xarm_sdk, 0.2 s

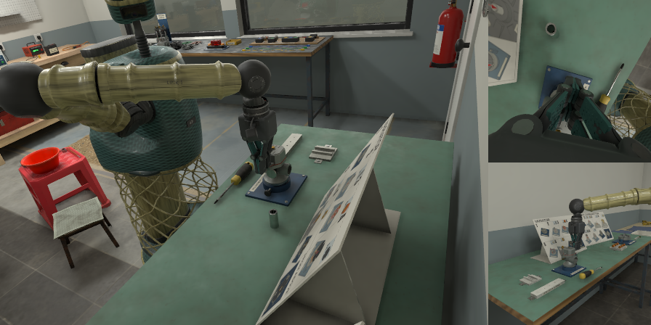R 694 -329 119, 0 0 -100, -100 3 0, 0. Camera 1048 -977 574, -46 73 -51, 88 46 -13
arm.set_servo_cartesian([693.7, -328.5, 119.5, 180.0, 0.2, -91.8])
arm.set_gripper_position(0)

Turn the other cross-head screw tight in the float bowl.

arm.set_servo_cartesian([679.6, -326.0, 118.4, 179.7, 0.4, -91.5])
arm.set_gripper_position(1)
